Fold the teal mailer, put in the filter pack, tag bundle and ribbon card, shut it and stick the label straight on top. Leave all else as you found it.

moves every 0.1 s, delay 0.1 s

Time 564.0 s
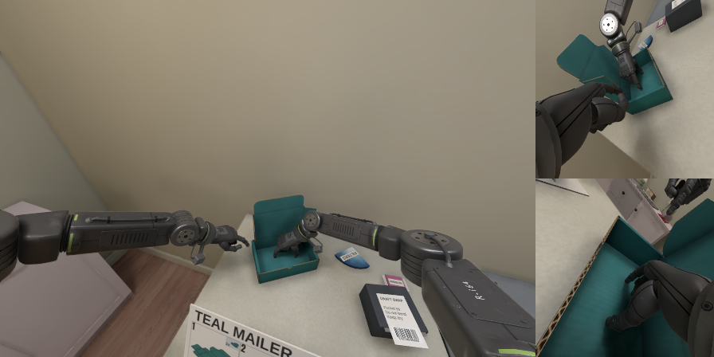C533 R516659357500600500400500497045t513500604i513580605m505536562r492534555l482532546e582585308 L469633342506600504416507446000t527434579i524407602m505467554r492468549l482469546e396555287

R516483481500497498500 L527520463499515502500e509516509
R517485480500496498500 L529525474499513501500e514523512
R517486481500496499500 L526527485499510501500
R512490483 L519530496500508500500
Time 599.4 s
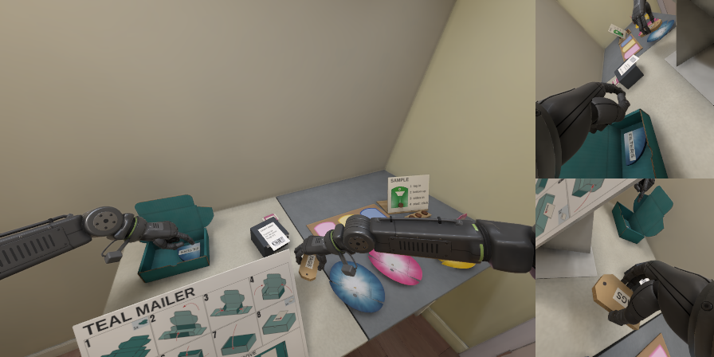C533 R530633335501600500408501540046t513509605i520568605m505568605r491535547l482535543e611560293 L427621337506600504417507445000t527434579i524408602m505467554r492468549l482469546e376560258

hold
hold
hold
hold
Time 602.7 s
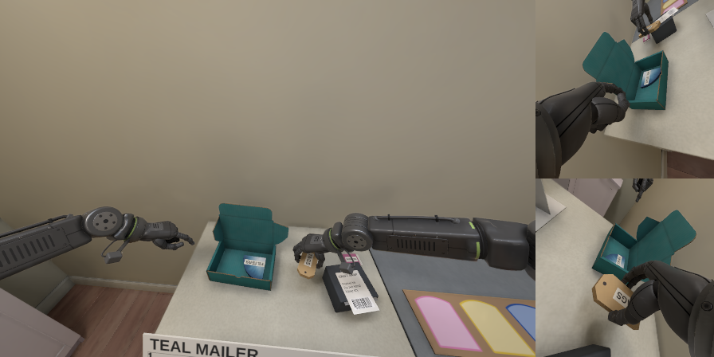C533 R530633336500600500408500540046t513509605i520568605m505568605r491535547l482535543e611560293 L427621337506600504417507445000t527434579i524408602m505467554r492468549l482469546e376560259

R445508515500493500500
R441508516501493501500
R441509515501494501500e449508537
R442509514501494501500e448507533
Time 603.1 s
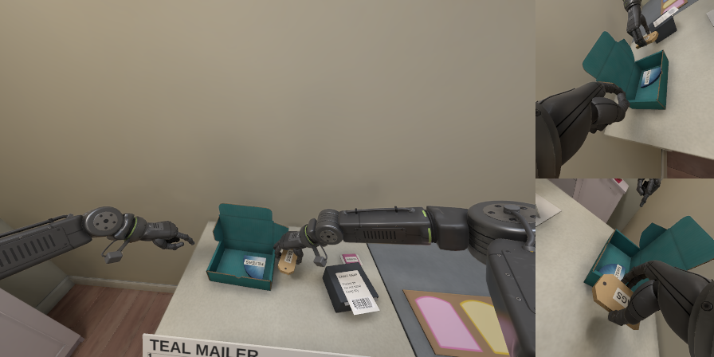C533 R513636340500600500406500533046t513509605i520568605m505568605r491535547l482535543e599562304 L427622337506600504417507445000t527434579i524408602m505467554r492468549l482469546e376560258

R442510513501495500500
R444513513501496500500t501513499m500492498r500501500
R451521511
R462529509
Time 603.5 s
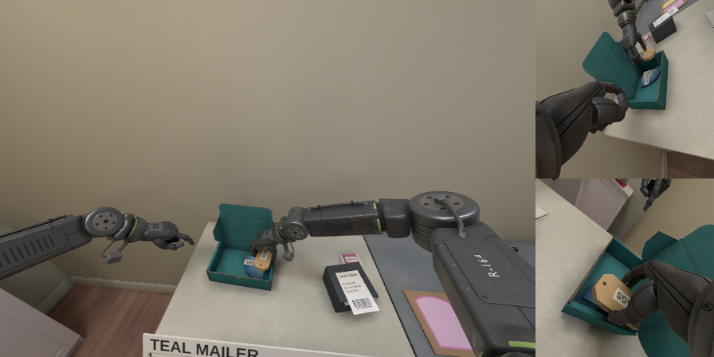C533 R493640345501600500404501528046t513509605i520568605m506568605r491535547l482535543e581565314 L427621337506600504417507445000t527434579i524408602m505467554r492468549l482469546e376560259

R478537505
R490538502501500501500e480525501
R499533500e488521499
R501525499e491515499
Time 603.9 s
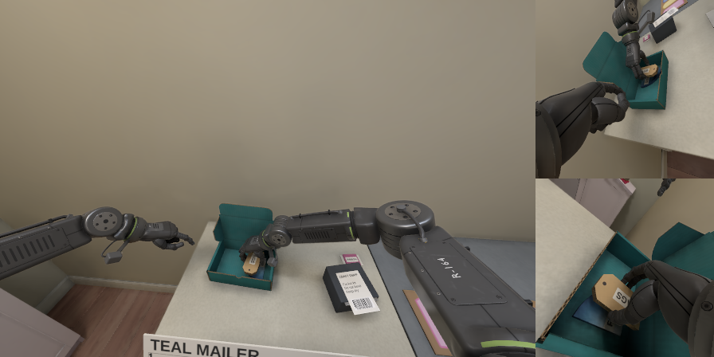C533 R485652347500600500404500527046t513508605i520568605m506568605r491536547l482535543e570573317 L427621337506600504417507445000t527434579i524408602m505467554r492468549l482469546e376560258

R501514500
R501506499
hold
hold
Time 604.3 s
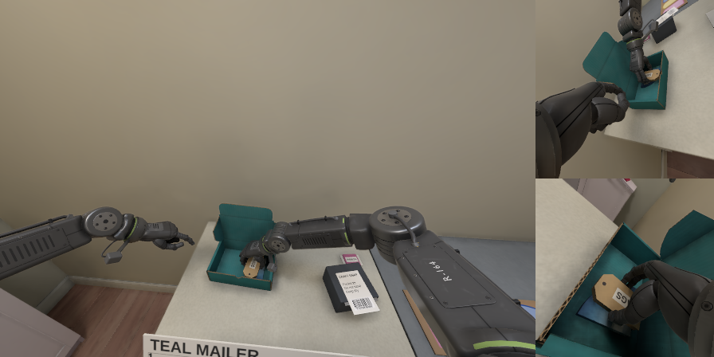C533 R485657347500600500404500527046t513508605i520568605m506568605r491536547l482535543e567577316 L427622337506600504417507445000t527434579i524408602m505467554r492468549l482469546e376560258

hold
hold
hold
R502498498
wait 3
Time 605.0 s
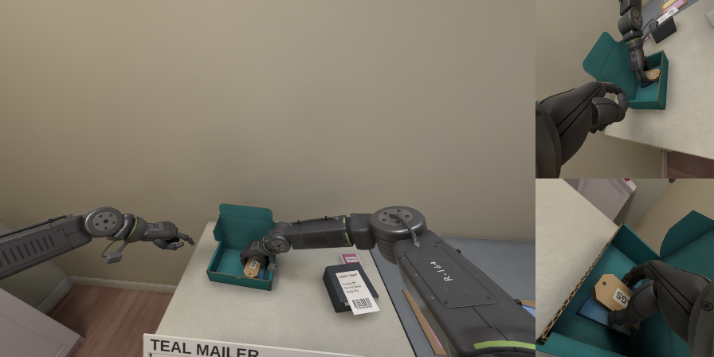C533 R485657347500600501404500527046t513508605i520568605m506568605r491536547l482535543e568577316 L427622337506600504417507445000t527434579i524408602m505467554r492468549l482469546e376560259

hold
Rt500507500i500498500m500496499
Rt500499500i500499500m500499500
Ri500501500m500501500
Rt500499500i500502500m500502500
Rt500499500i500503500m500503500
Rt500498500i500503500m500503500
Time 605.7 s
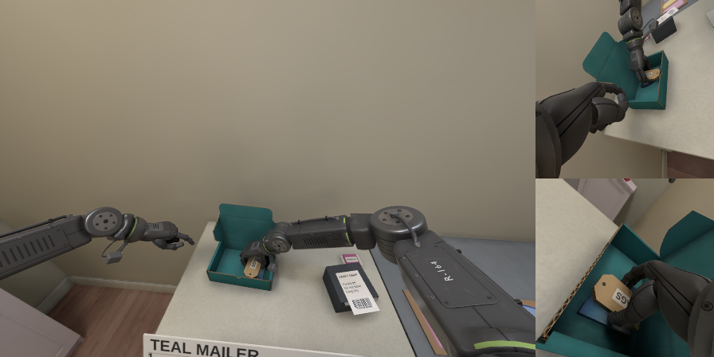C533 R485657347500600501404500527050t513506605i520569605m506569605r491536547l482535543e568577316 L427622337506600504417507445000t527434579i524408602m505467554r492468549l482469546e376560259

Rt500495500i500507500m500507500r500500502l500500502
Rt500496500r500499503l500499502
Rt500498500r500498506l501498505
Rl500499503
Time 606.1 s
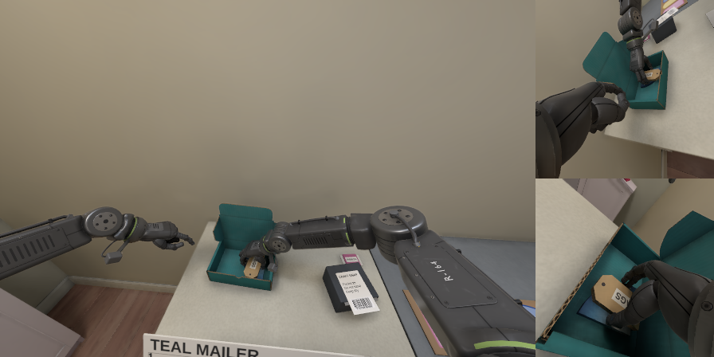C533 R485657347500600501404500527060t513502605i520576605m506575605r491535549l481534544e568577316 L427622337506600504417507445000t527434579i524408602m505467554r492468549l482469546e376560259

Rr500500503
Rr500500502l500500501
R501494499r500500502l501500501
R501484499l501500501
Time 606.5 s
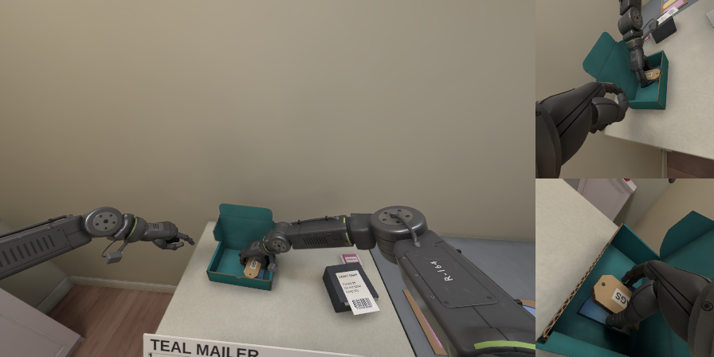C533 R485657347500600501404500527062t513502605i520577605m506577605r491534554l482533548e568577316 L427622337506600504417507445000t527434579i524408602m505467554r492468549l482469546e376560259

R502468498500501500500r500500501l500500501
R505452495500503500500l500500501
R517451493500508500500l500500501e525466498
R534464490500514500500e537474491
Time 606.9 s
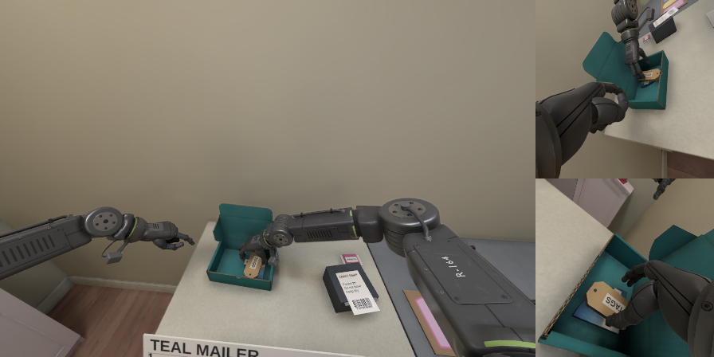C533 R486646346500600501404500529062t513502605i520577605m506577605r492534555l482533549e571572317 L427622337506600504417507445000t527434579i524408602m505467554r492468549l482469546e376560258

R550480487499520500500
R558489486499523500500l501500501
R560492489499524500500
R558494495500525500500
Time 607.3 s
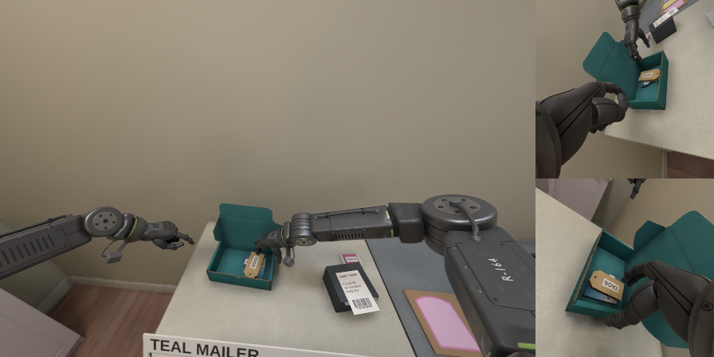C533 R502638343500600501413500550062t513502605i520577605m506577605r492534555l482533550e586565312 L427621337506600504417507445000t527434579i524408602m505467554r492468549l482469546e376560259

R557496500500525500500
R555497505500524500500
R555498507500524500500e531500472
R555499508500523500500e528496473
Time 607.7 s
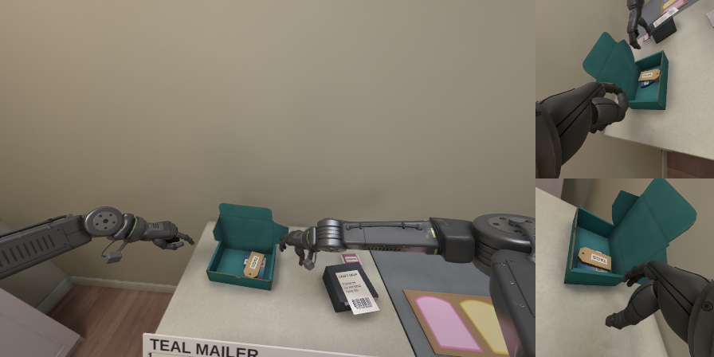C533 R521637344500600501431499573062t513502605i520577605m506577605r492534555l482533550e602567302 L427621337506600504417507445000t527434579i524408602m505467554r492468549l482469546e376560259

R558499510500522500500e526496472
R561500513500519500500
R564501515500517499500
R566502516500516499500
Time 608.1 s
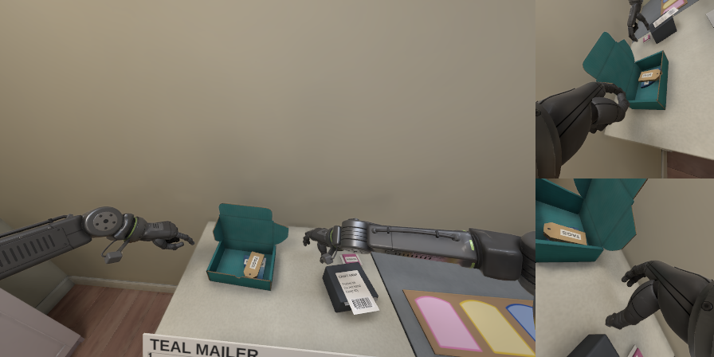C533 R541637348499600501451499587062t513502605i520577605m506577605r492534555l482533550e612566292 L427621337506600504417507445000t527434579i524408602m505467554r492468549l482469546e376560259

R566504516499516500500
R566506514499516502500
R566510512499517503500
R566514509499518505500
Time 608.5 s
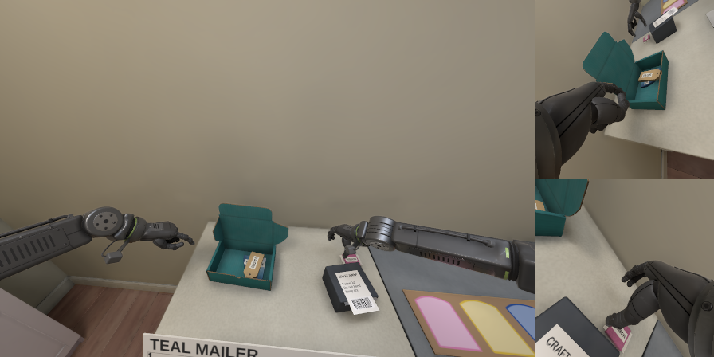C533 R566639355497600499471500596062t513502605i520577605m506577605r492534555l482533550e619565280 L427621337506600504417507445000t527434579i524408602m505467554r492468549l482469546e376560259

R555513506499515505500
R534508502500510503500
hold
R502500500
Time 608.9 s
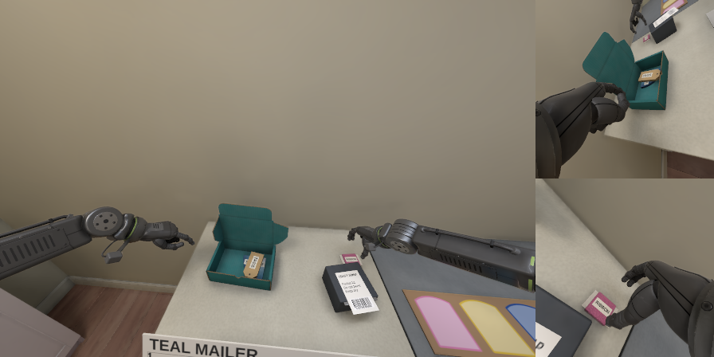C533 R579642357493600499484500599062t513502605i520577605m506577605r492534555l482533550e621566276 L427621337506600504417507445000t527434579i524408602m505467554r492468549l482469546e376560259

hold
hold
R499512499500501500500e496500509
R498524498500502499500e494506511
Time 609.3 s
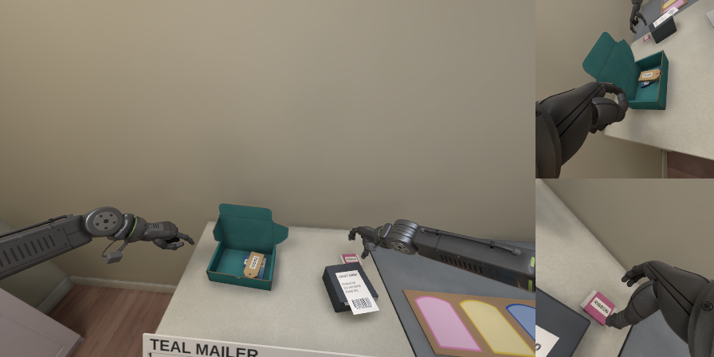C533 R580643357493600499485500599062t513502605i520577605m506577605r492534555l482533550e621566276 L427621337506600504417507445000t527434579i524408602m505467554r492468549l482469546e376560259

R497533498e492510514
R497534498500502499500
R498530499500502499500
R499524499
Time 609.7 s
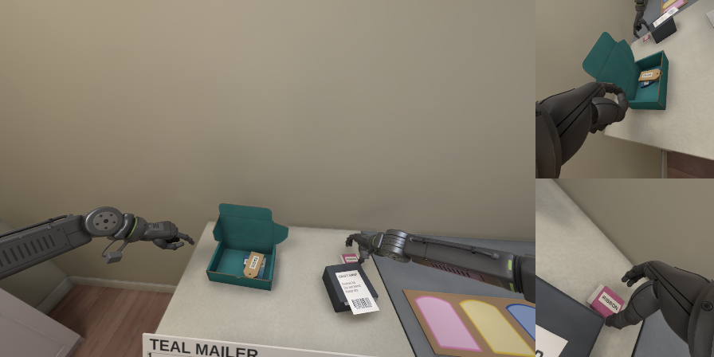C533 R579654357494600499488500599062t513502605i520577605m506577605r492534555l482533550e619569281 L427621337506600504417507445000t527434579i524408602m505467554r492468549l482469546e376560259

R500520499
R500517498
R500512499
hold
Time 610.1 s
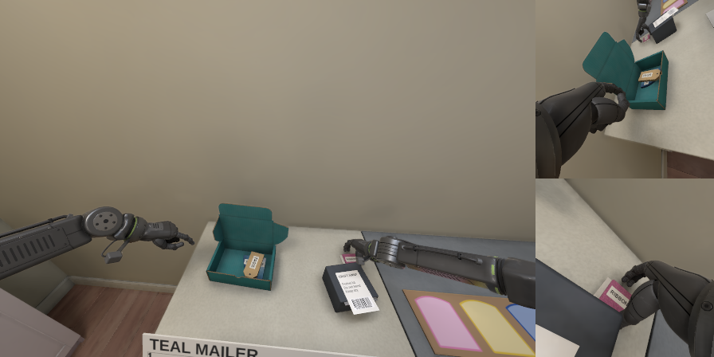C533 R579660357495600499488500599062t513502605i520577605m506577605r492534555l482533550e617572282 L427621337506600504417507445000t527434579i524408602m505467554r492468549l482469546e376560259

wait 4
R499500499m499500500
hold
hold
R499500499
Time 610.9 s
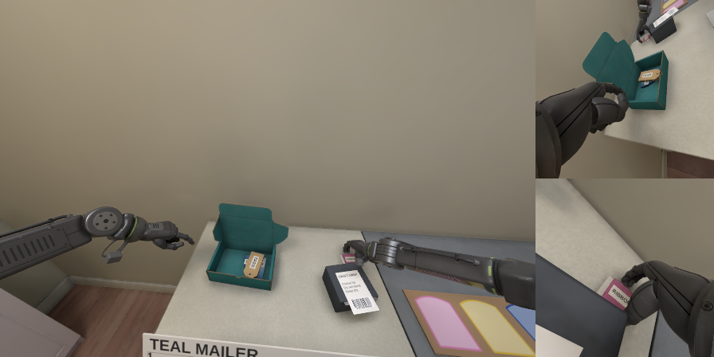C533 R579661357495600500489500599062t513502605i520577605m505577605r492534555l482533550e617573283 L427621337506600504417507445000t527434579i524408602m505467554r492468549l482469546e376560259

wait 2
Rt500504500i500495500m501495500
hold
Ri500495500m501495500
Rt499503500i500495500m500495500
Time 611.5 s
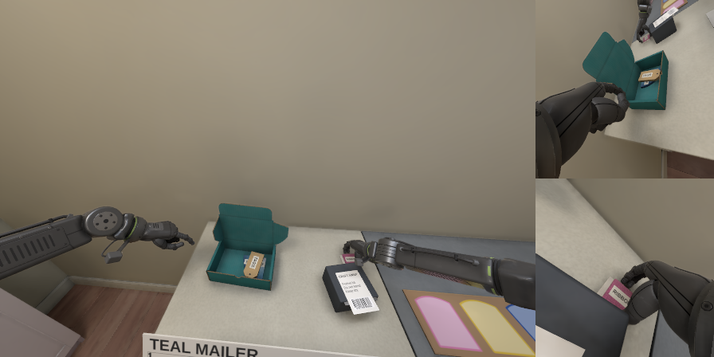C533 R578661357495600500489500599055t513505605i520572605m505574605r492534555l482533550e617573283 L427621337506600504417507445000t527434579i524408602m505467554r492468549l482469546e376560259

Rt499503500i500495500m500495500
Rt500503500i500495500m500495500
Rt500503500i500495500m500495500
Rt500499500i499500500m500495500
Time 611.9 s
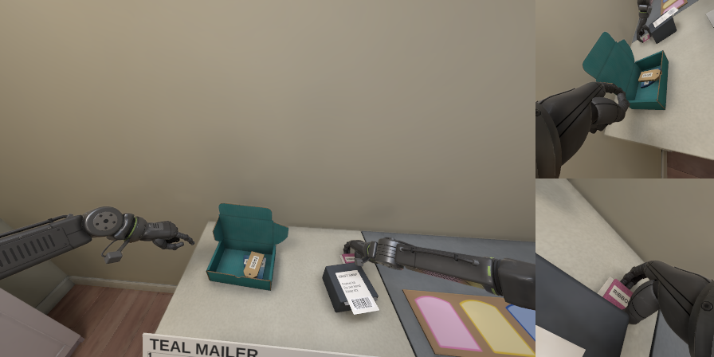C533 R578661357495600500488500599048t512507605i520567605m505569605r492534555l482533550e617573283 L427621337506600504417507445000t527434579i524408602m505467554r492468549l482469546e376560259

Rm500495500
Ri500501500m500495500
Rm500495500
Rt500504500i500498500m500499500
Rt501510499i500496499m500498499r500500498l500500498
Rt501514499i499494499m500496499
Rt500512499r500500497l500500498
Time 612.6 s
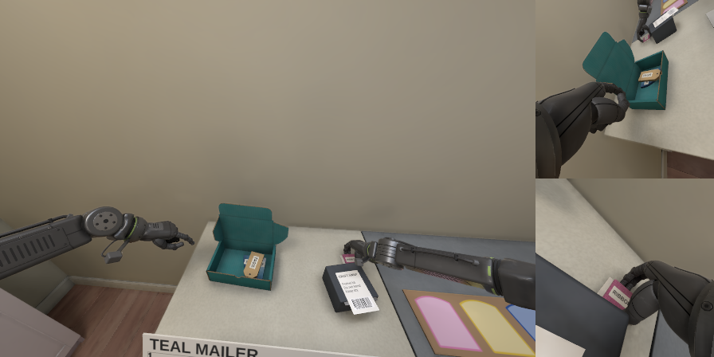C533 R578661357495600500488500599045t513507605i520566605m506565605r492534555l482533550e617573283 L427621337506600504417507445000t527434579i524408602m505467554r492468549l482469546e376560259

Rt500512499i500493500m499492499l500500498
Rr500500498
Rr500500498l501500498
hold
Rt501513499r500500498l500501498
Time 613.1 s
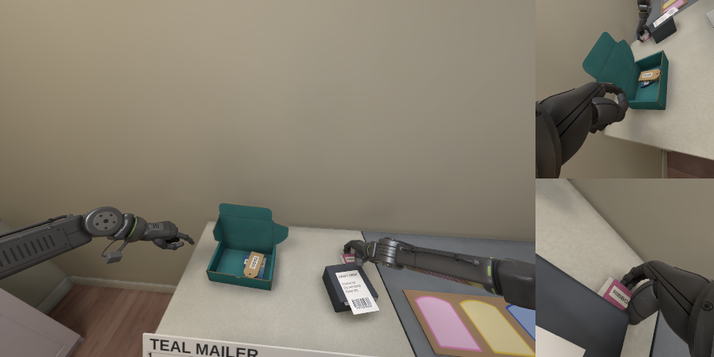C533 R578661357495600500488500599044t512508604i520565606m505565605r492534551l482533546e617573283 L427621337506600504417507445000t527434579i524408602m505467554r492468549l482469546e376560259

hold
Rr500500498l500500498
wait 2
R500498499r500501499l500501499
R500496499
R500492500
R500488500
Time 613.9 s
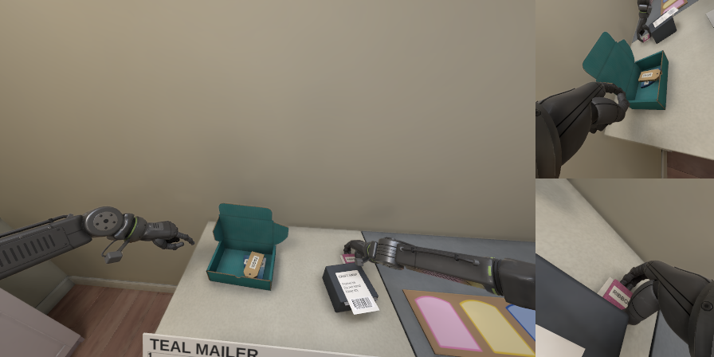C533 R578661357495600499488500599044t513508605i520565606m505565605r492534548l482534543e617573283 L427621337506600504417507445000t527434579i524408602m505467554r492468549l482469546e376560259

R500482501t500513499m500493498r500501499
R500476502
R498463502500498499500
R493452502500496498500
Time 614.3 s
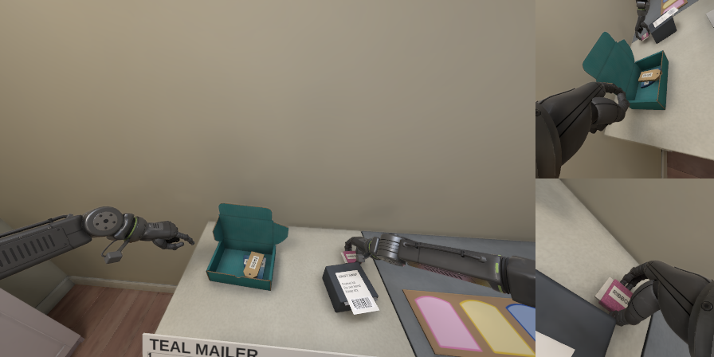C533 R578656357495600499489500599044t512508605i520565606m505565605r492535547l482535543e618571282 L427621337506600504417507445000t527434579i524408602m505467554r492468549l482469546e376560259

R481449499501491497500
R471456496501487496500e501485501
R475472495501489496500
R486486497500493498500
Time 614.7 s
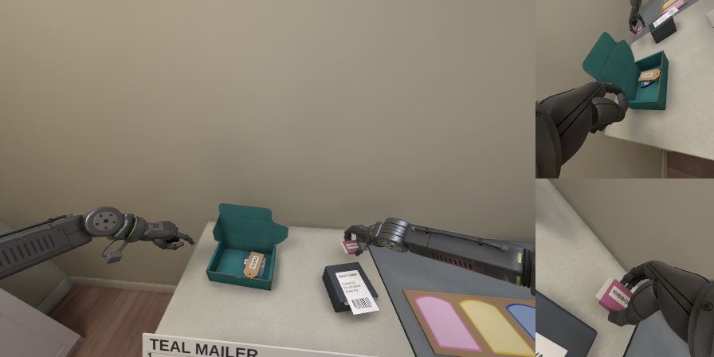C533 R572639357499600500478499598044t512508605i520565606m505565605r492535547l482535543e620564280 L427621337506600504417507445000t527434579i524408602m505467554r492468549l482469546e376560259

hold
R500499499
hold
R496499498500499500500
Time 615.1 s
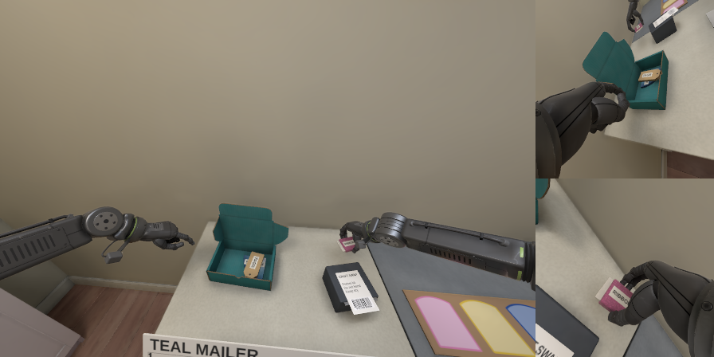C533 R570637357500600500474500597044t512508605i520565606m505565605r492535547l482535543e620564280 L427622337506600504417507445000t527434579i524408602m505467554r492468549l482469546e376560259

R478499492500492500500
R457499486500485500500
R441500481500479500500
R435500480500476500500e485500525
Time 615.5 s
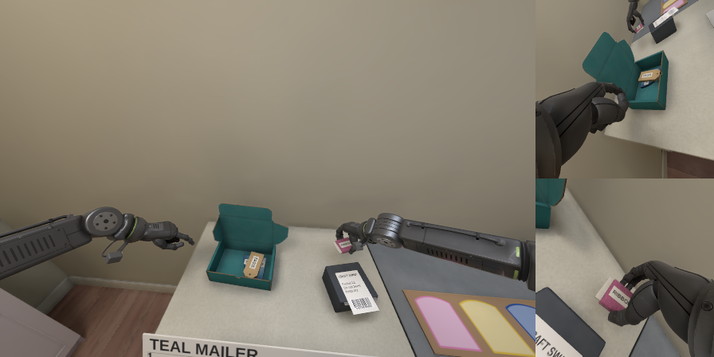C533 R564637355500600500467500594044t512508605i520565606m505565605r492535547l482535543e619564281 L427621337506600504417507445000t527434579i524408602m505467554r492468549l482469546e376560259

R434500479500476500500
R435499480500475500500
R438499482500476501500
R441500484500476501500
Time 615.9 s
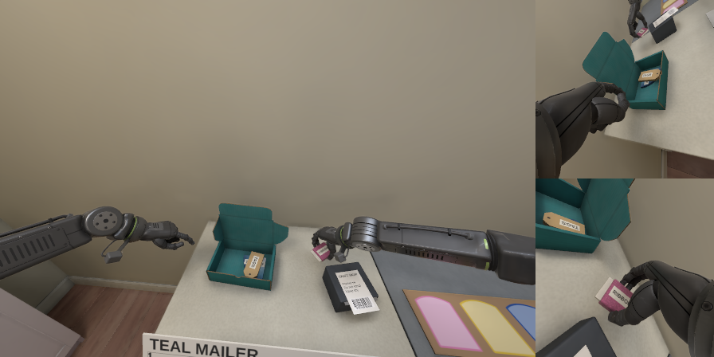C533 R542637348501600500442500582044t512508605i520565606m505565605r492535547l482535543e613564290 L427621337506600504417507445000t527434579i524408602m505467554r492468549l482469546e376560259

R444500487500476501500
R445500488500475500500e468497532
R445501492500475500500e462495534
R443503497499476501500e457493535
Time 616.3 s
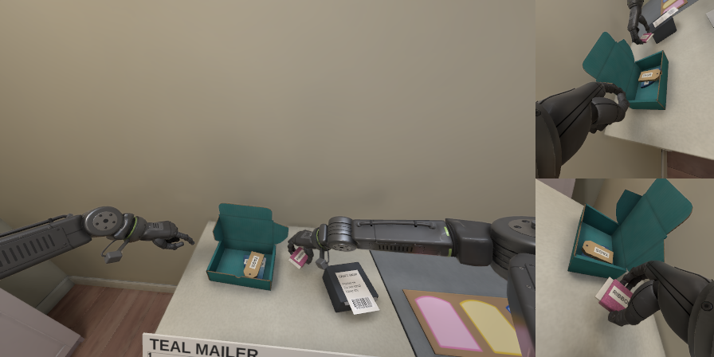C533 R523637343500600500421500562044t512508605i520565606m505565605r492535547l482535543e604565300 L427621337506600504417507445000t527434579i524408602m505467554r492468549l482469546e376560259

R440505504499477501500
R439507510498479502500
R439511514498483502500
R444516515498488502500
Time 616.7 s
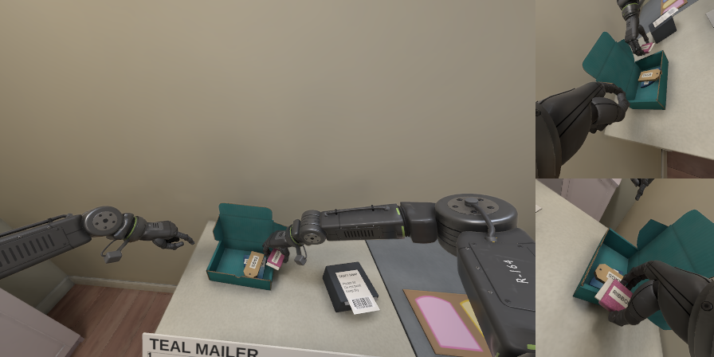C533 R503638343500600498407501538044t512508605i520565606m505565605r492535547l482535543e588563312 L427621337506600504417507445000t527434579i524408602m505467554r492468549l482469546e376560259

R458526512498493501500t501513499i499493499r499501500
R475534507498497501500
R489534503e479525501
R498527501
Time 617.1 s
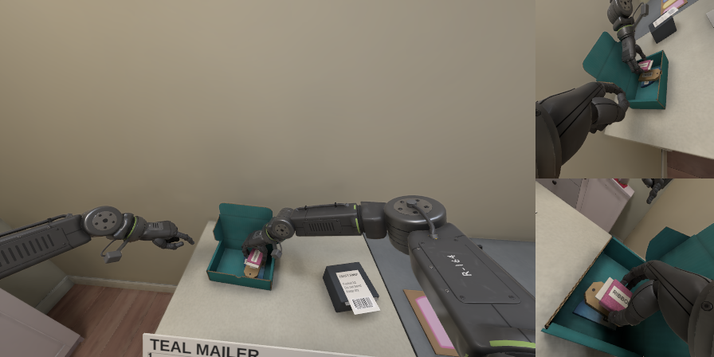C533 R487646347499600495404501526044t512508605i520565605m505564605r491536547l482535543e571571317 L427621337506600504417507445000t527434579i524408602m505467554r492468549l482469546e376560258

R501516500
R502507499
hold
hold
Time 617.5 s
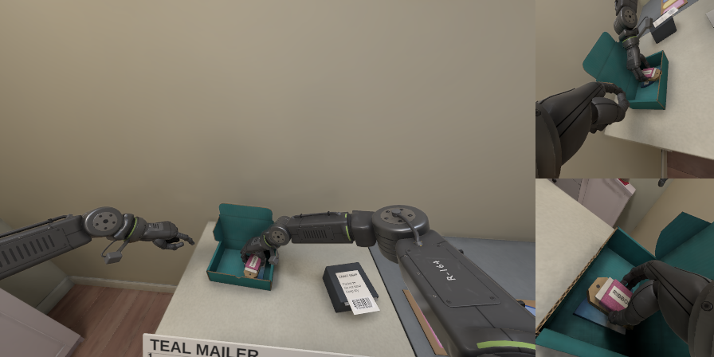C533 R485654348499600495404500527044t512508605i520565605m505564605r491536547l482535543e568576317 L427621337506600504417507445000t527434579i524408602m505467554r492468549l482469546e376560258

hold
hold
R502499499
hold
R502499499
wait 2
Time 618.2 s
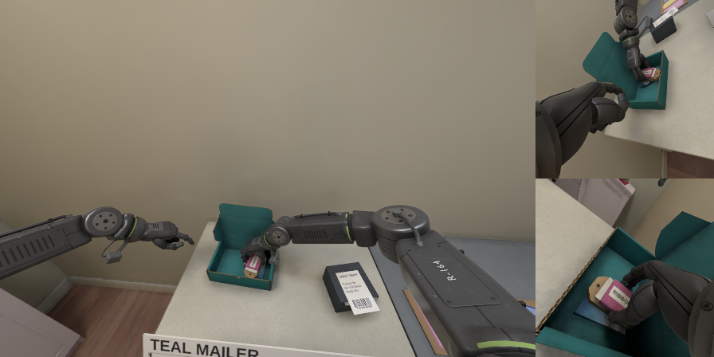C533 R486654348499600495404500527044t512508605i520565605m505564605r491536547l482535543e569576316 L427621337506600504417507445000t527434579i524408602m505467554r492468549l482469546e376560259

Rt500507500i499497500m500497500
Rt500501500i500499500m500499500
Rt500499500i500501500m500501500
Rt500499500i500502500m500502500
Rt500498500i500503500m500502500
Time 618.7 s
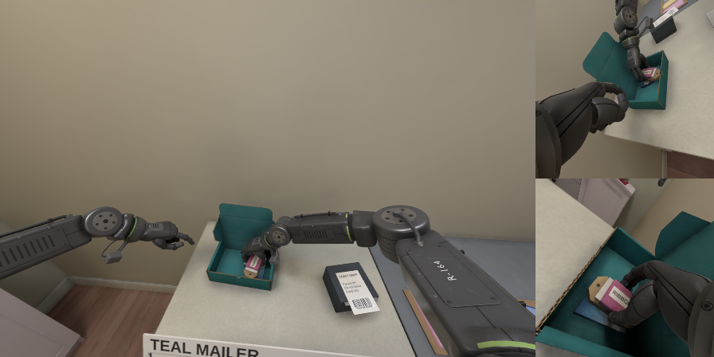C533 R486654348499600495404500527046t512506605i520566606m505565606r491536547l482535543e569576316 L427621337506600504417507445000t527434579i524408602m505467554r492468549l482469546e376560258

Rt500498500i500503500m500503500
Rt500496500i500507500m500508500r500498502l500500502
Rt500498500r501497503l500499502
Rt501500500r500499505l500498505
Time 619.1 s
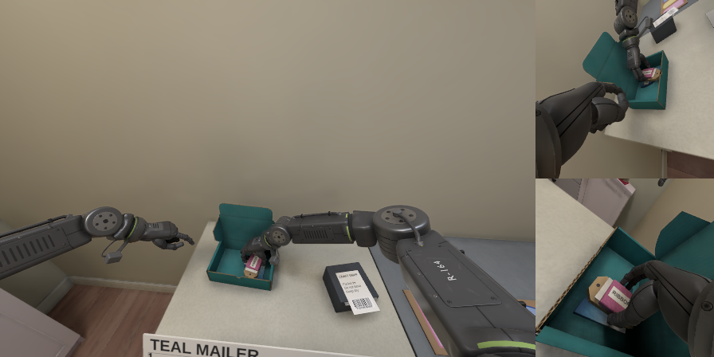C533 R486654348499600495404500527053t512504605i520570606m505570606r491535548l482535543e569576316 L427621337506600504417507445000t527434579i524408602m505467554r492468549l482469546e376560259

Rt500501500r500500503l500499503
Rt500501500r500500502
Rr500500502l501500501
R501494499
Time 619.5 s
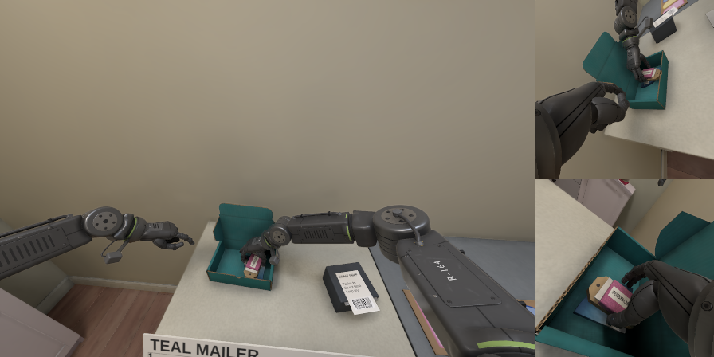C533 R486654348499600495404500527058t513504605i520574606m505575606r492534552l481533547e569576316 L427621337506600504417507445000t527434579i524408602m505467554r492468549l482469546e376560259

R501485499r500500502l500500501
R504471497502501500500r500500502l500500501
R509458493505501500500l500500501
R522454489506501502500l500500501e532464495 L508502499500504500500
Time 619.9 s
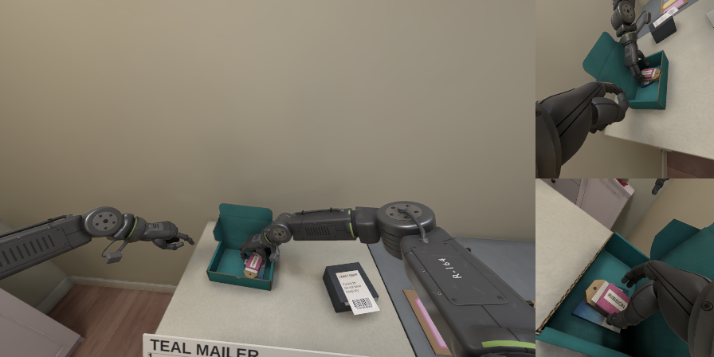C533 R486648348499600496404500527058t513504605i520574606m505575606r492534555l482533549e570573317 L427621337506600504417507445000t527434579i524408602m505467554r492468549l482469546e376560258

R538461485506500506500 L521508500500511501500
R552472484504498509500l501500501 L533513501500518502500
R560480485503497511500 L541516502500522502500
R563486487502497511500 L543517501499523502500
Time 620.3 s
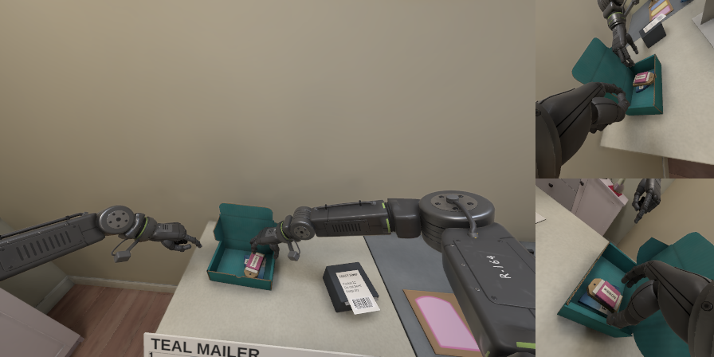C533 R499635344492600503404491527058t513504605i520574606m505575606r492534555l482533550e585563313 L434624338506600503410506457000t527434579i524408602m505467554r492468549l482469546e378561263

R564491490502497509500 L543517501500523501500
R564494492502497508500 L542517501500523501500e526509536
R565496493502497507500 L542517501500523501500
R554497494501498506500 L536514501500518501500
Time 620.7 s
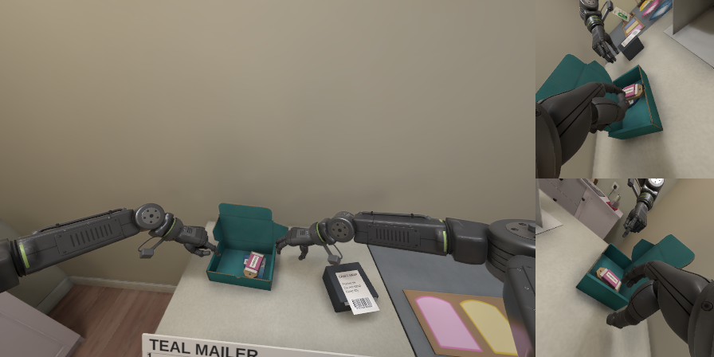C533 R519632342481598505405480523058t513504605i520574606m505575606r492534555l482533550e605567298 L448630339505600501402505483000t527434579i524408602m505467554r492468549l482469546e385565275

R534498496 L523508500500511501500
R514499498500499502500
L500500499
hold
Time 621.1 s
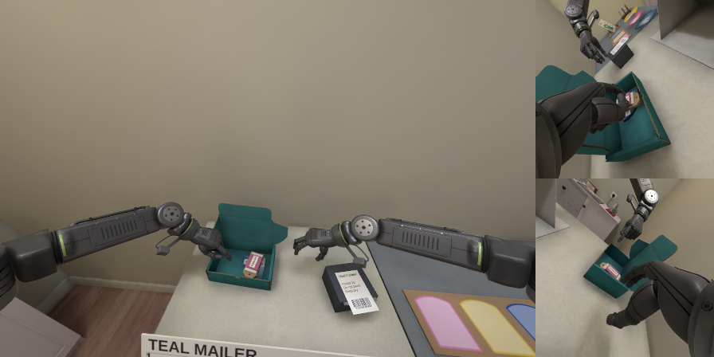C533 R530631341476597506405475521058t513504605i520574606m505575606r492534555l482533550e613569288 L455633339503600500400503496000t527434579i524408602m505467554r492468549l482469546e391567283

hold
hold
hold
hold
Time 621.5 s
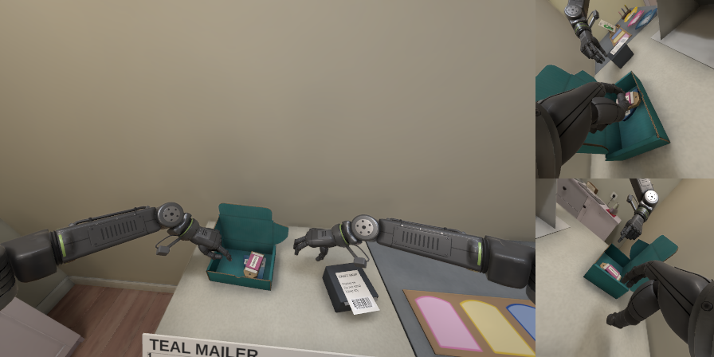C533 R530631341476597505405476521058t513504605i520574606m505575606r492534555l482533550e614570288 L455633339503600500400503496000t527434579i524408602m505467554r492468549l482469546e391567283

R498500499
hold
hold
hold
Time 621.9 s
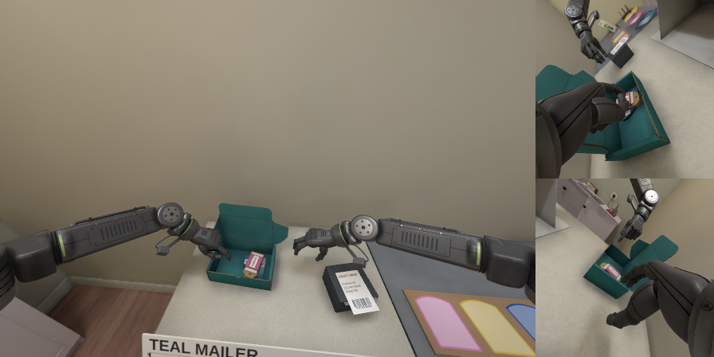C533 R530632341476597505405476521058t513504605i520574606m505575606r492534555l482533550e614570288 L455633339504600500400504496000t527434579i524408602m505467554r492468549l482469546e391567283

hold
Rt504502500i500503499m500501500
Rt526517499i501515497m500509500r500499504l500500501
Rt544538489i502528491m500523499r499507529l500499511
Rt541556473i502535483m499540490r495543545l494517533
Rt514562462i502529481m498541482r494580526l484552532
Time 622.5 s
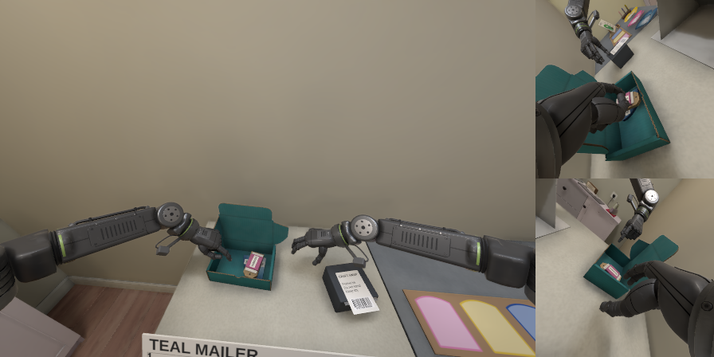C533 R530632341476597505405476521055t540520604i521590602m505585606r491532565l483532553e614570288 L455633339503600500400503496000t527434579i524408602m505467554r492468549l482469546e391567283

Rt490549467m498528482r495574500l483568507
Rt485528481i500507493m499512490l488549490
Rt491511492i500501499m500502498r500512491
Rt496498504i501494506m500484512r501494503l499503498
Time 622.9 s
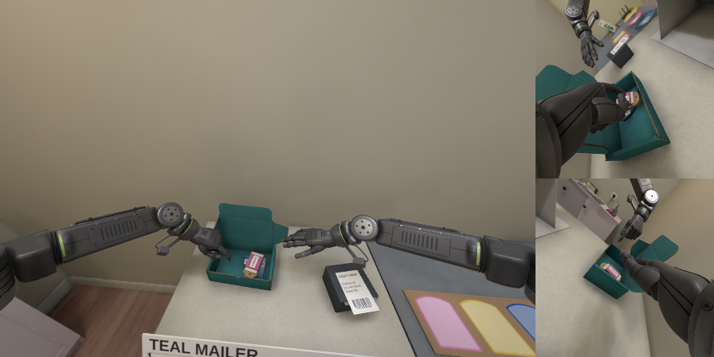C533 R530632341476597505405476521026t552584564i523619584m504627588r485614590l466596578e614570288 L455633339503600500400504496000t527434579i524408602m505467554r492468549l482469546e391567283

Rt494490512i502486512m500436516r503455514l503481511
Rt488484515i502481514m501412485r505422491l511445506
Rt482483513i501484510m501431455r505430458l515435477
Rt485490505i500490505m501471456r503464452l511457459
